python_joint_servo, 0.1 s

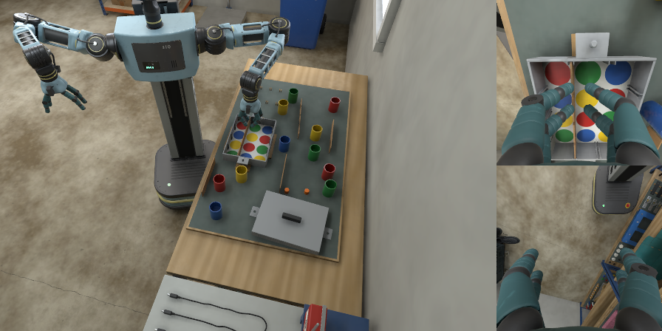R joints 48 111 -28 132 -64 97 120, 297 -370 232, 0 0 -100, 0 100 0, 112, tips 19 -66 131, 19 66 131, -19 66 131, -19 -66 131. L joints 66 99 -74 134 -93 82 105, 321 355 77, 0 0 -100, 37 93 0, 14, tips 19 15 131, 19 -15 131, -19 -15 131, -19 15 131. Torso joints 690. Base. Camera 1359 204 1135, -60 8 -80, 13 99 1
right.servo_j([0.842, 1.945, -0.485, 2.296, -1.123, 1.687, 2.086])
right.gripper.move(0.112)
right.move_thumb(0.019, -0.066, 0.131)
right.move_index(0.019, 0.066, 0.131)
right.move_middle(-0.019, 0.066, 0.131)
right.move_ring(-0.019, -0.066, 0.131)
left.servo_j([1.158, 1.721, -1.293, 2.345, -1.620, 1.435, 1.829])
left.gripper.move(0.014)
left.move_thumb(0.019, 0.015, 0.131)
left.move_index(0.019, -0.015, 0.131)
left.move_middle(-0.019, -0.015, 0.131)
left.move_ring(-0.019, 0.015, 0.131)
torso.move(0.690)
base.move(0.000, 0.000, 0.000)

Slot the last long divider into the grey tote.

right.servo_j([0.842, 1.943, -0.475, 2.293, -1.119, 1.696, 2.088])
left.servo_j([1.221, 1.912, -1.288, 2.317, -1.519, 1.457, 1.628])
left.gripper.move(0.016)
left.move_thumb(0.019, 0.016, 0.131)
left.move_index(0.019, -0.016, 0.131)
left.move_ring(-0.019, 0.016, 0.131)
torso.move(0.687)
